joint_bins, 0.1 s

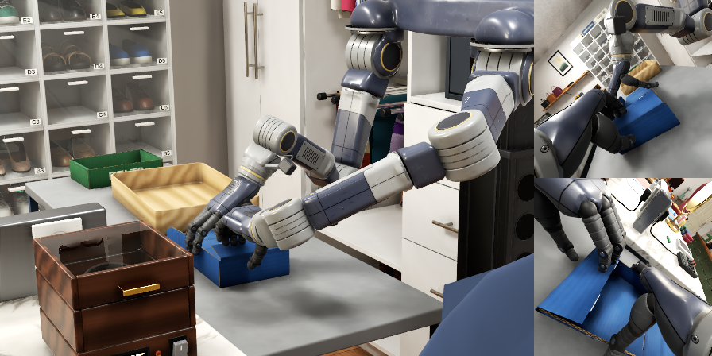R joints -11 25 -16 94 -9 -87 26, 519 -52 895, -4 0 -100, 100 -2 -4, 96, tips 13 -37 106, 21 127 108, 4 129 109, -13 126 109, -29 120 89. L joints 32 76 -110 54 -11 62 73, 539 47 922, -2 -54 -84, 2 84 -54, 44, tips 15 -17 125, 21 -76 125, 4 -76 125, -13 -77 122, -27 -79 109. Torso joints 605. Base. Camera 1221 1448 1466, -45 -86 -25, -88 47 -2

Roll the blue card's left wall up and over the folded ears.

128 128 128 128 128 128 128 255 128 128 128 128 128 128 128 128 128 128 128 128 128 128 128 125 135 124 132 124 121 136 116 128 128 128 128 128 128 128 127 129 128 128 128 128 128 128 128 128 128 128
